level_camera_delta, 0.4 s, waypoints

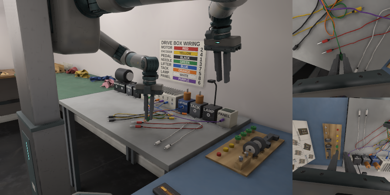R 308 166 840, 19 97 15, -60 0 80, 23. L 13 389 987, -2 100 -9, 97 0 -24, 13. Base. Camera 460, 0 28 96, 100 0 0

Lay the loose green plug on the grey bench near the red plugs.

R500500500 L491501493500503500494 B500500500
